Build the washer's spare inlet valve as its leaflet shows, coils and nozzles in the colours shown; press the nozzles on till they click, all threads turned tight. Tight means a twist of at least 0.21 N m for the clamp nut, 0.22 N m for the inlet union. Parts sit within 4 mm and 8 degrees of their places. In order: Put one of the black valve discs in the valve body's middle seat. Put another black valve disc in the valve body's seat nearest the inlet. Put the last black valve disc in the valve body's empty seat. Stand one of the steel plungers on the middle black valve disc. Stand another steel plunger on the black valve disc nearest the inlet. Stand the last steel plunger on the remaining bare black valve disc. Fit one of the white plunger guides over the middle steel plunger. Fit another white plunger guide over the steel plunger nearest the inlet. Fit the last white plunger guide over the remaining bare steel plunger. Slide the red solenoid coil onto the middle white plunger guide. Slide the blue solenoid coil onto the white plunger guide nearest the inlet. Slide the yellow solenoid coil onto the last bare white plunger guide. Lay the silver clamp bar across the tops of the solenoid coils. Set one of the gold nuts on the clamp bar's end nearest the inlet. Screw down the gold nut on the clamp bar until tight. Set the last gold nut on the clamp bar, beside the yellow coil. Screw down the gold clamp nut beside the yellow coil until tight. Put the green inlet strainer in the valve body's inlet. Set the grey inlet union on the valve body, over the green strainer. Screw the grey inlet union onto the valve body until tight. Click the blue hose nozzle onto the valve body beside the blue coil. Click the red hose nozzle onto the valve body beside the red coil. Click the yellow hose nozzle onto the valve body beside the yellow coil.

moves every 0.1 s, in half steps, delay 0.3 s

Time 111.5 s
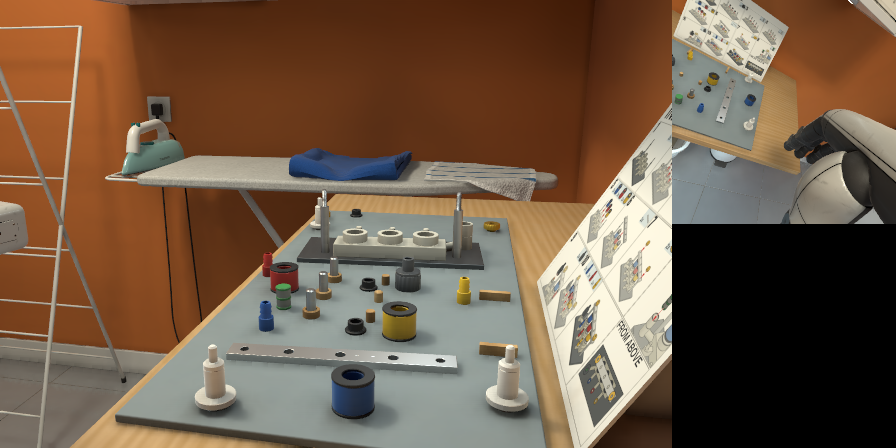C515 R397510394499600500585501448136t521485675i530648677m506649678r482650673l460647646e311424492

hold
R500502500
R500512500e500512500
R500524500e500526500
R499534502e499538502
R497542501e500542500
R498554499e501542498
R500550500e501542498
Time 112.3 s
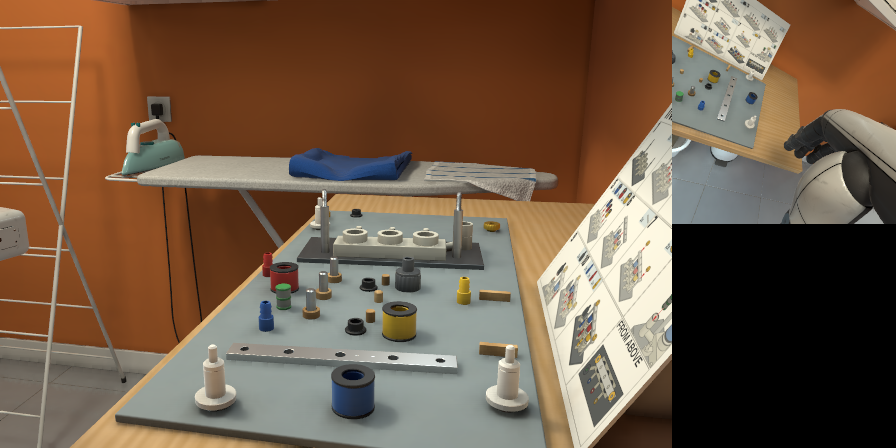C515 R397514394499600500585501448136t521485675i530648677m506649678r482650673l460647646e311427491

R500540500e500542500
R497538501e499542502
R497540501e500540500
R500538500e500540500
R500538500e500542500
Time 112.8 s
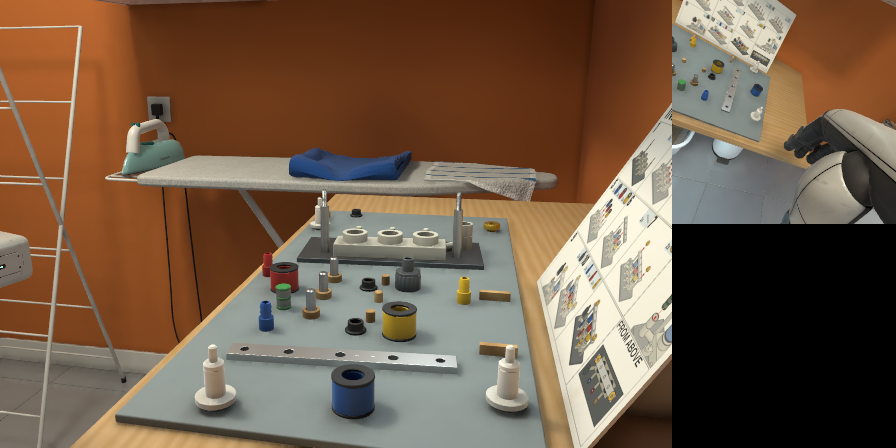C515 R397527394499600500585501448136t521484675i530648677m506649678r482650673l460647646e311438491

R500542500e500542500
R499542502e500542500
R499540502e499540502
R498538499e500540500
R498540499e500540500
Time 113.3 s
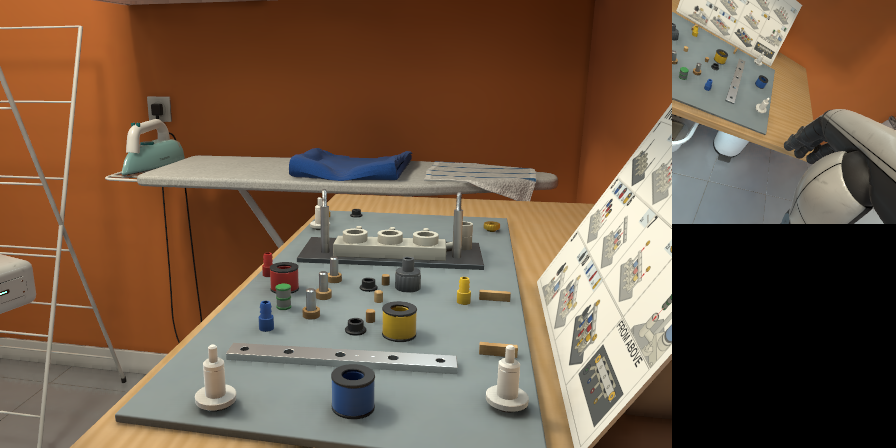C515 R397538394499600500585501448136t521484675i530648677m506649678r482650673l460647646e311449491

R500538500e500542500
R499536502e499542502
R500528500e498542504
R498518499e499530502
hold
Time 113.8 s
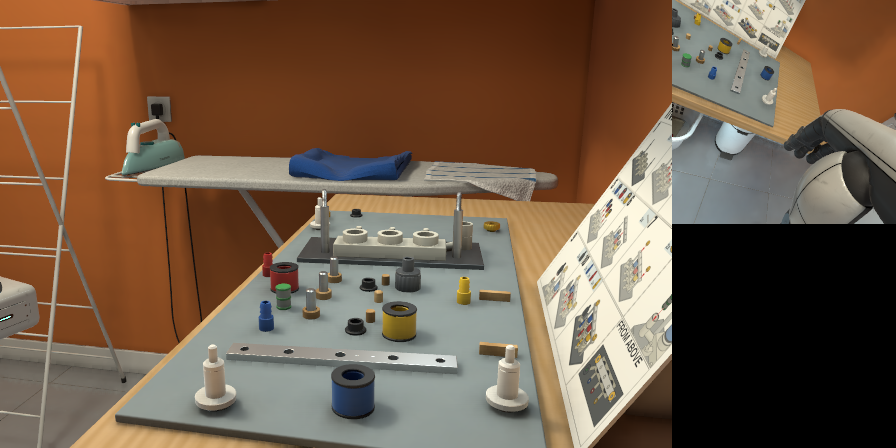C515 R397549394499600500585501448136t521484675i530648677m506649678r482650673l460647646e311461491

hold
hold
hold
hold
hold
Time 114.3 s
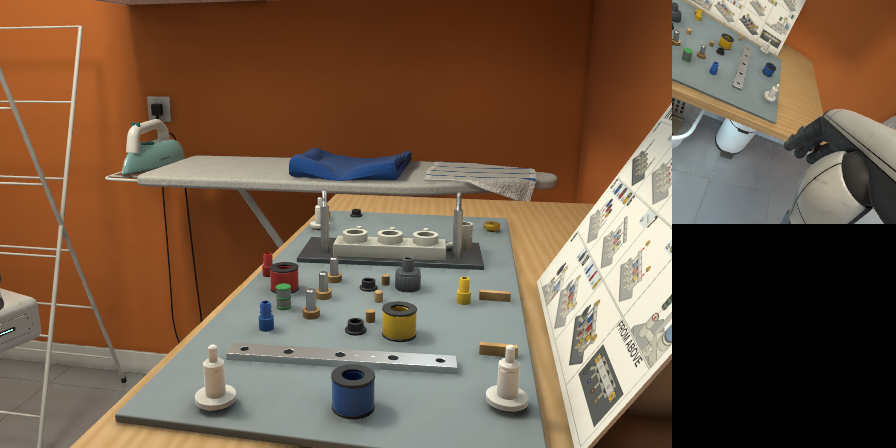C515 R397552394499600500585501448136t521484675i530648677m506649678r482650673l460647646e311467492

B503505500
B507513500
B512522500
B517530501
B521537501
B525543500
B528550500
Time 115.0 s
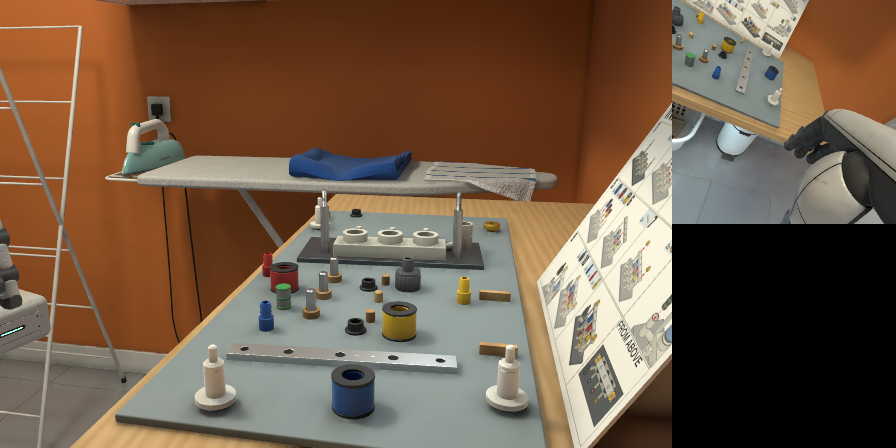C515 R401552397500600500585500448136t521484675i530648677m506649678r482650673l460647646e316467494

B530554501
B532557501
B533559501
B533560501
B533558500
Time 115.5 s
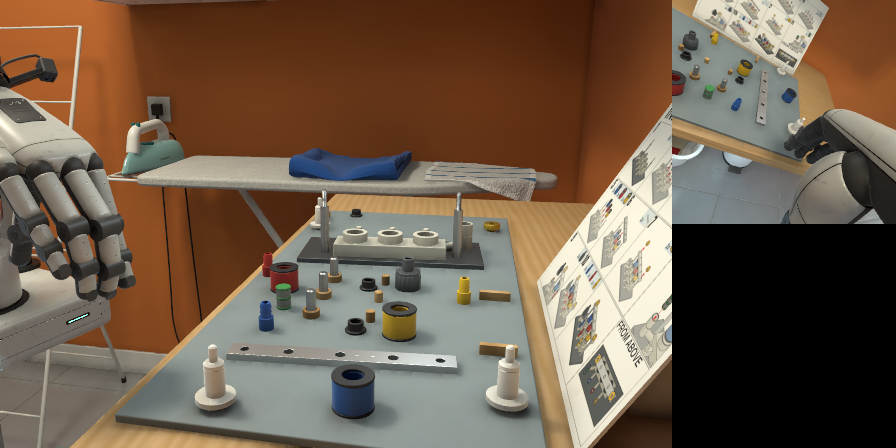C515 R426552411500600500585501448136t521484675i530648677m506649678r482650673l460647646e340467508

B532556500
B530554501
B529551501
B525544501
B521538500
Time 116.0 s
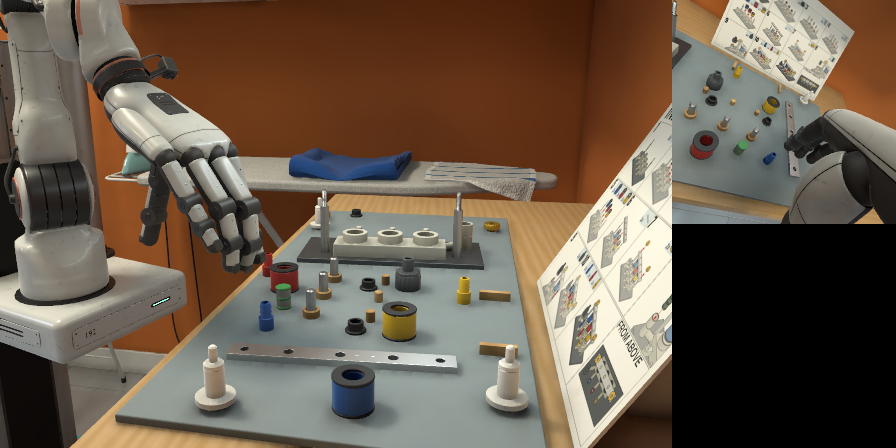C515 R458552429499600500586501448136t521484675i530648677m506649678r482650673l460647646e372467526

B518531500
B513524500
B508515500
B504507500
hold
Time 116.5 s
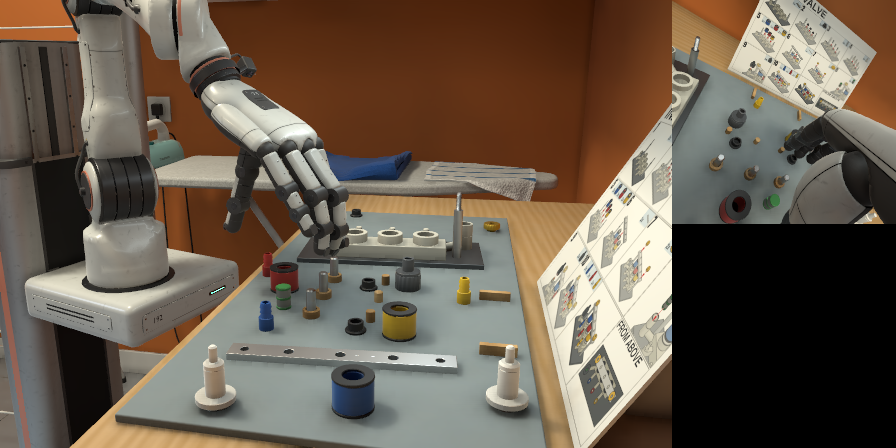C515 R482552443499600500586501448136t521484675i530648677m506649678r482650673l460647646e395467540

hold
hold
hold
hold
Rr500499500
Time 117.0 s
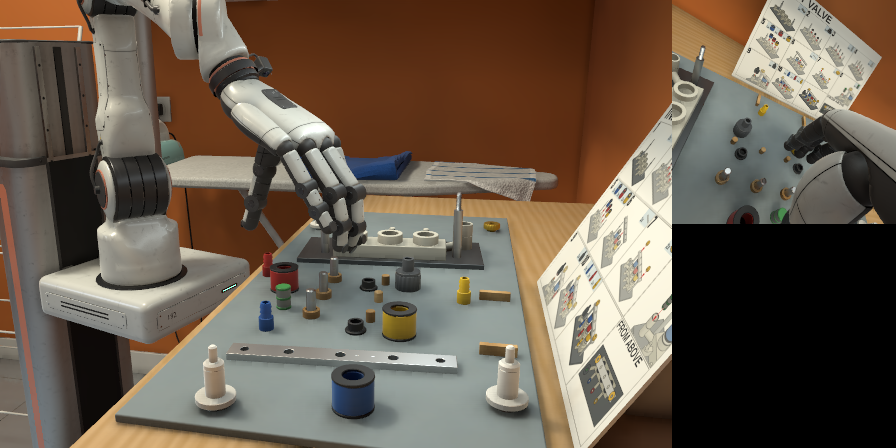C515 R485552445499600500586501448136t521484675i530648677m506649678r482650673l460647646e399467542

Ri502500500m501500500r500474501l501492504
Ri503500500m502500500r501432485l504456509
Ri503500500m503500500r503412443l509416484
Rr503439428l509419444
Rr502477441l506457435
Rr501498474l501493459
Rl500502484
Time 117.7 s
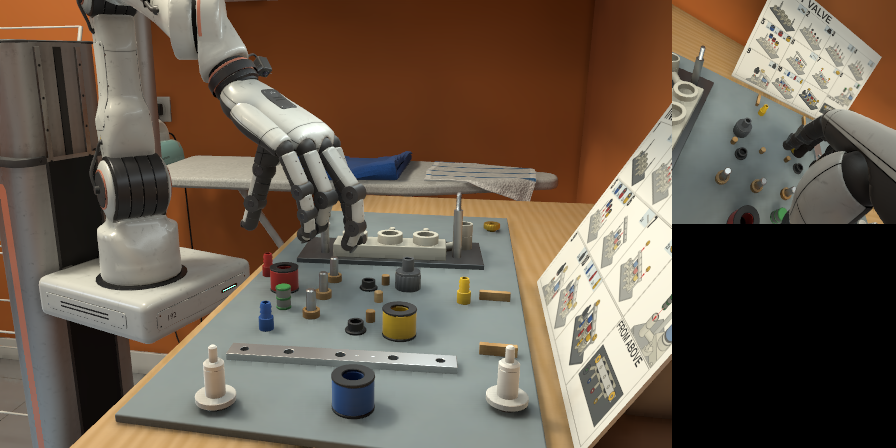C515 R485552445499600500586501448136t521484675i533648677m508649678r483580655l463599654e399467542

R500498500t500502501i500495501m500498500r500500497l501500493
R500482500t500507501i500489501m500492500l501500496
R499464502t500512502i501486501m500488500
R503448508t500514501i501489500m500488500r500500499
R510442518i500489500m500488500
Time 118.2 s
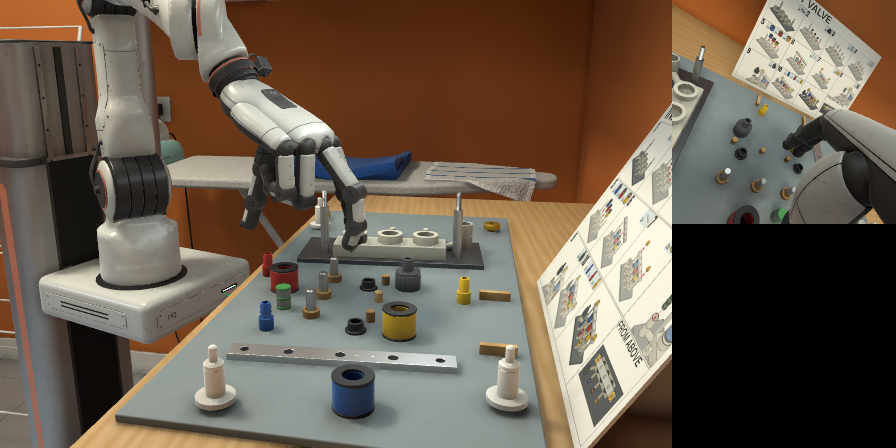C515 R485552445499600500586501448136t521484675i533647677m509649678r486557595l470555586e399467542

R520450533i500489500m500488500
R532466550t500503498i500489500m500488500
R541488563t500508500i500489500m500488500
R545502569t500511500i500489500m500488500
R548512573t500512500i500489500m500488500
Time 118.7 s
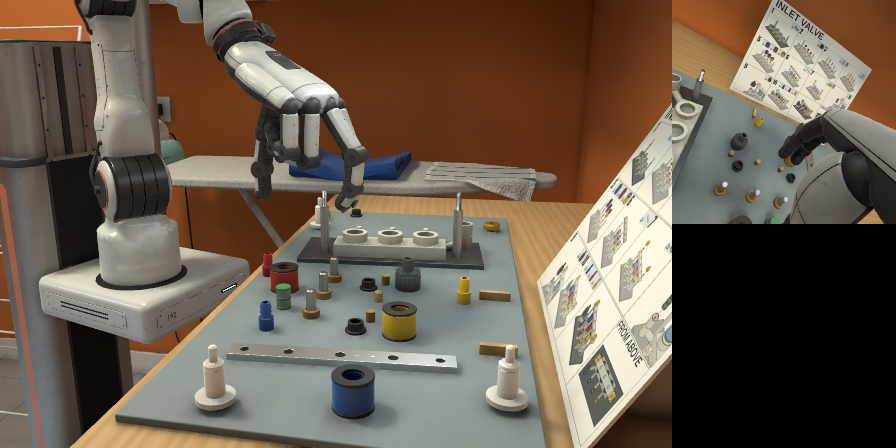C515 R488540449500600500586500448107t522501677i534627678m509630678r486557594l470555585e396467545

R547516575t500510500i500488500m500488500
R545518576t500510500i500488500m500488500
R540520576t500511500i500487500m500488500
R536520580t500510500i500487500m500488500
R531520580t500511500i500493500m500488500
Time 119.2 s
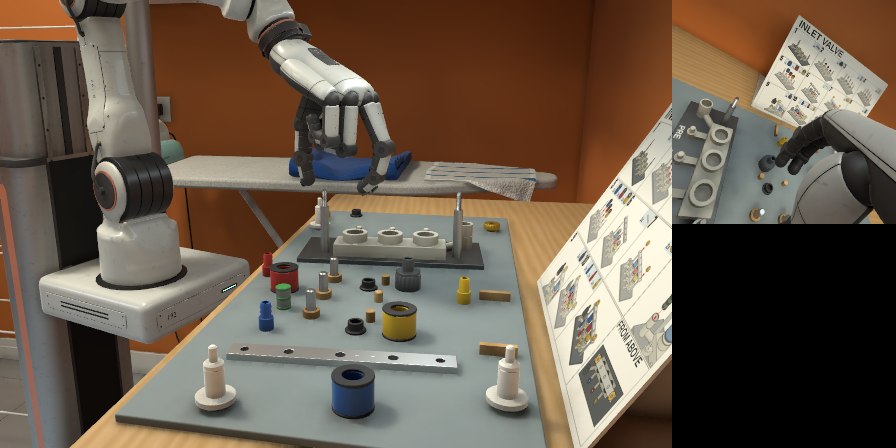C515 R501540467499600499585501448075t522514677i534609678m509611678r486557594l470555585e390468545

R526520582t500511500i500493500m500495500
R519520584t500511500m500495500
R514518585t500512500m500497500
R511520586t500503499i500497499m500496499l500500499
R506520587t501515496i499492497m500491497r500501497l500501497
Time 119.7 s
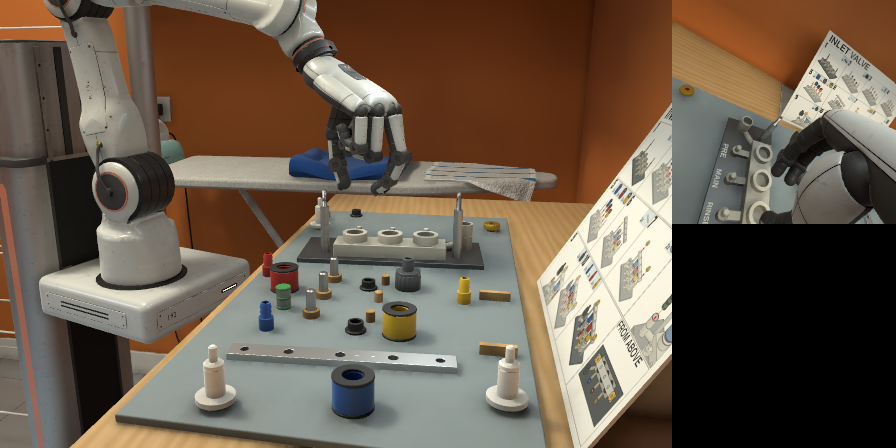C515 R511546489499600499586500448042t522530677i534593678m509593678r486557594l470555585e385468541

R502518587t500503500i500501500m500499500r500501500l501500500
R498516585t500509498i499498499m500498499r500500499l501500499
R496518586t501514496i499495498m500495498r500500496l501500497
R494518585t499497501i500502501m500503501r500500501l500500501
R492518584r500500502
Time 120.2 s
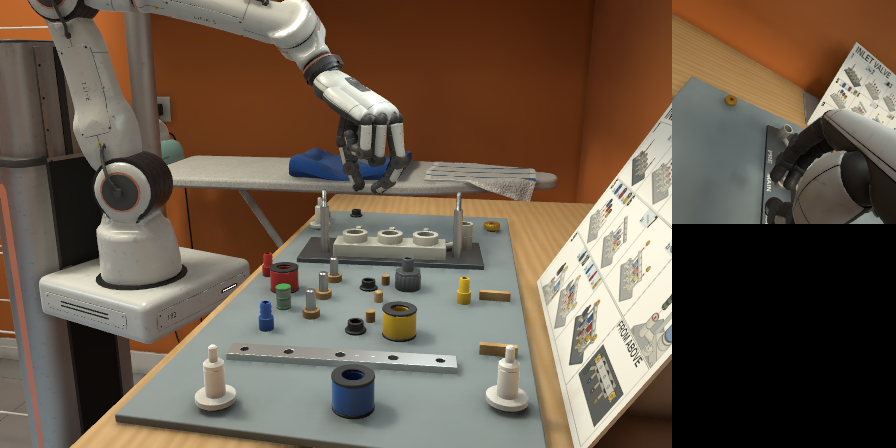C515 R514551513500600498586499448018t522546675i533585677m509586676r486557592l470556583e381469535

R491518577l500500503
R491516573t500496501l500500501
R491514562
R493512554504500502500
R495508540
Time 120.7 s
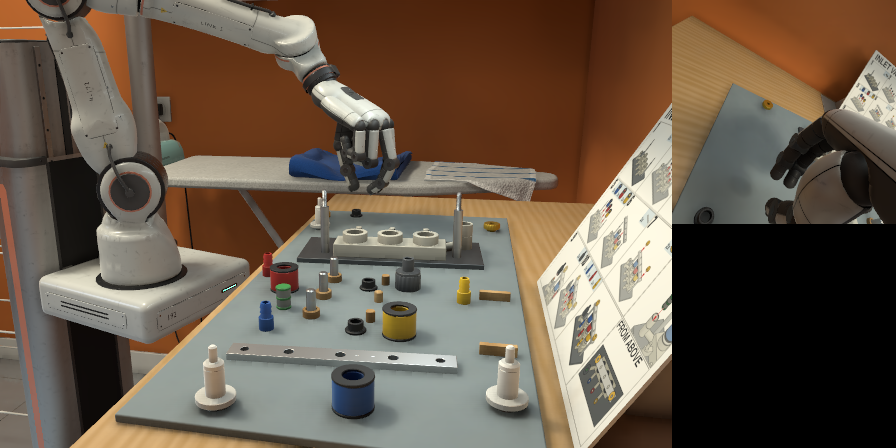C515 R512556536500600498586499448025t521544676i533589678m509590678r486557594l470556584e382469529

R497504530
R499502517
hold
hold
hold
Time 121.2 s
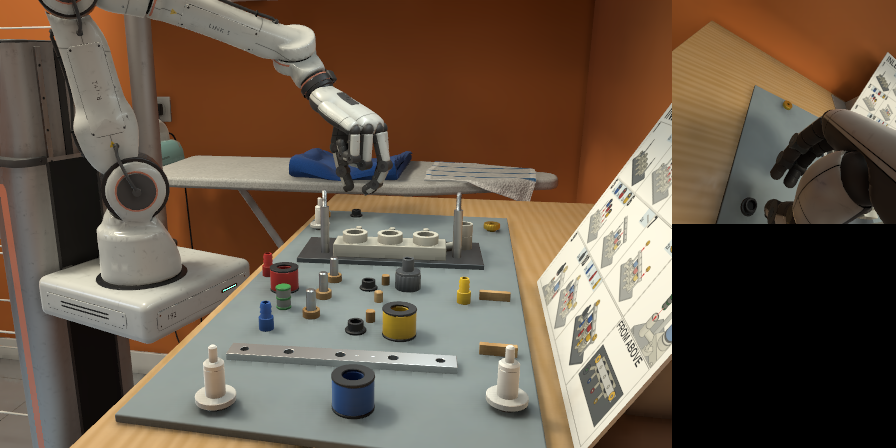C515 R511559550500600499586500448026t521543676i533589678m509590678r486557594l469556585e387468527

hold
hold
hold
R499498497
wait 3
R495494497
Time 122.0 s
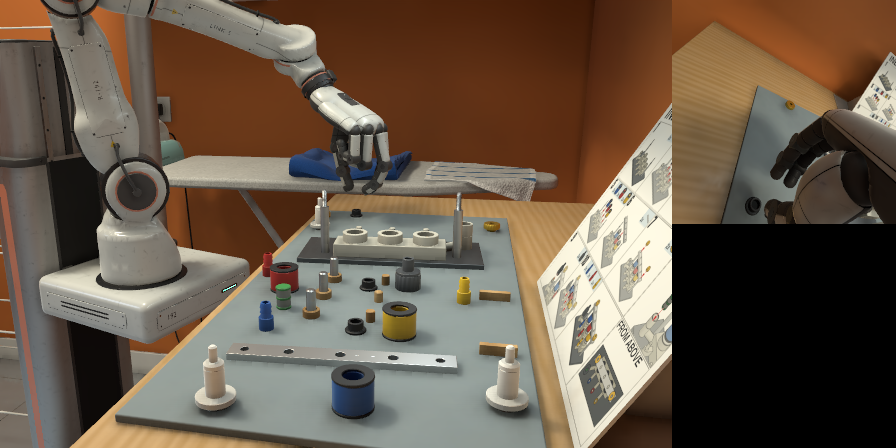C515 R511559550500600500586500448026t521543676i533589678m509590678r486557594l469556585e387468527

R491492496
R489498495
R490506493
hold
hold
R498500499
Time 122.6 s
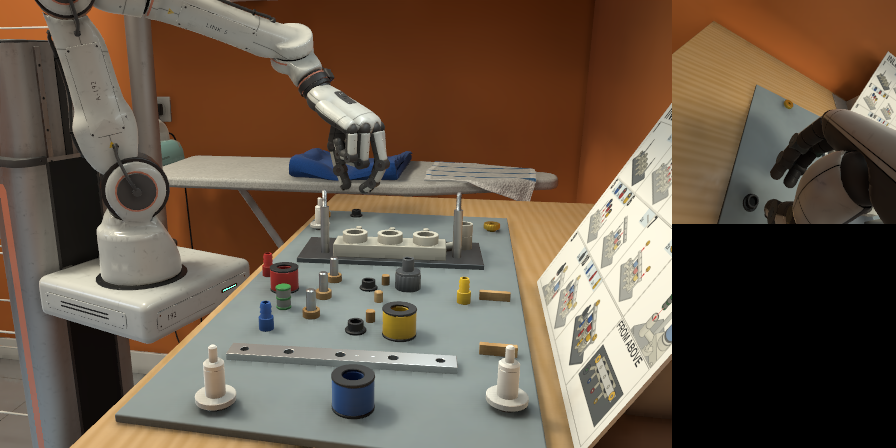C515 R510558550500600500586500448026t521543676i533589678m509590678r486557594l469556585e385468526

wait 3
R503518512
R507538523
R507550519
R501548507
R499538502
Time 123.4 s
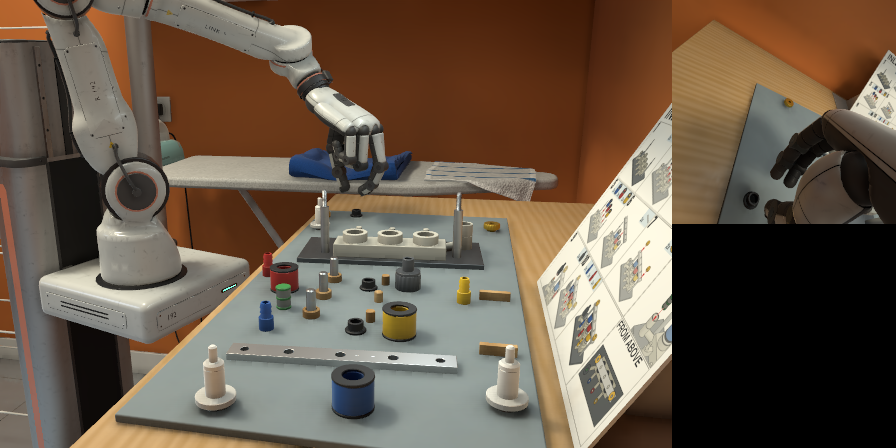C515 R509560550500600500586500448026t521543676i533589678m509590678r486557594l469556585e386468526

R498528499
R499512497
hold
hold
Rt500505500i500495500m500495500
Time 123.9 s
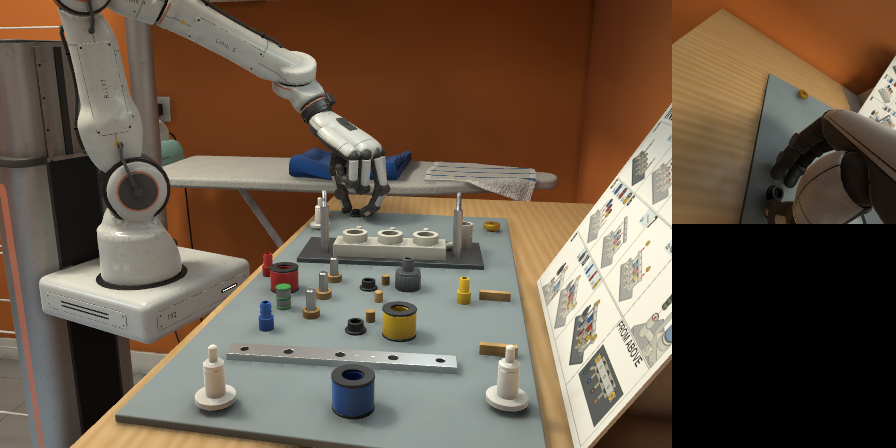C515 R510572553500600500586500448026t521543676i533589678m509590678r486557594l469556585e392467528

hold
Ri500494500m500495500
Rt500504500i500492499m500495500
Rt500504500i500492499m500495500
R496506500t500504500i500491499m500495500
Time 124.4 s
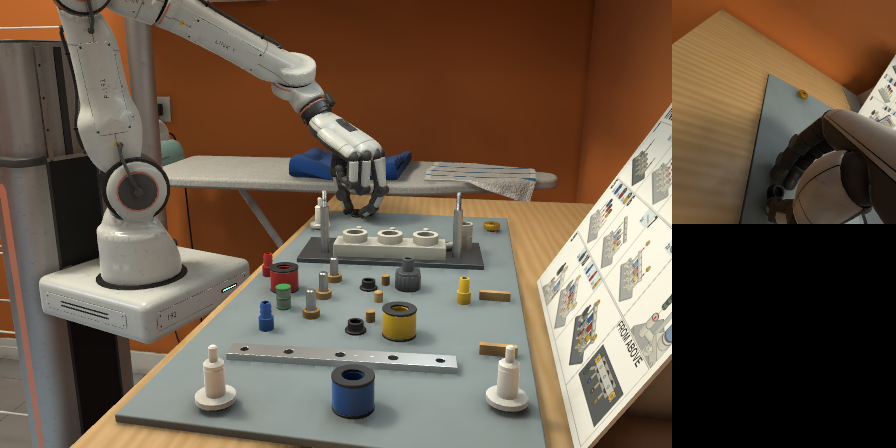C515 R510571553500600500586500448019t521547677i534587679m509586678r486557594l469556585e391467528

Rt500499500i500492499m500499500
Rt500502499i499497499m500498499
Rt500506498i499496498m500497498r500500498l501500498
Rt501509498i498496498r500500496l501501496
R497494497i499495498m500497498r500500496
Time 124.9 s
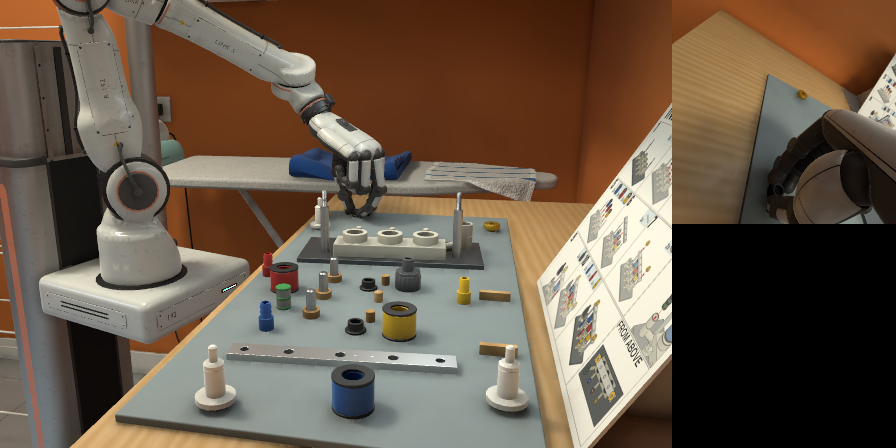C515 R511571553501600500586499448012t521548677i535581679m509582679r486557594l469556585e391467528

R498476490i499494498m500496498r500500496l501501496
R503460469r500500496l501501497
R508458435r500500496l501501497
R514468407500498500500i499496499r500501496l500501497
R516478393
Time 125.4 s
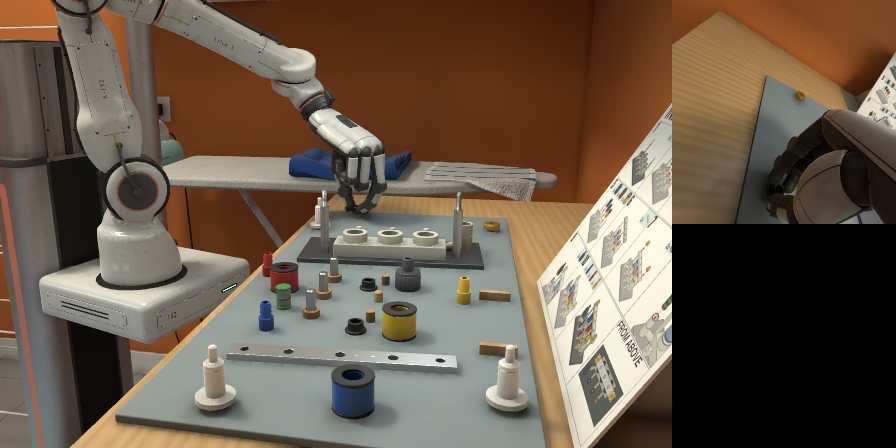C515 R510568551500600500586500448010t522550677i534581678m509582678r486557589l470557580e390467528

R516484389r500501496l500501497
R516488389
R515488386r500501496l500501497
R515488386496500498500
R516490389
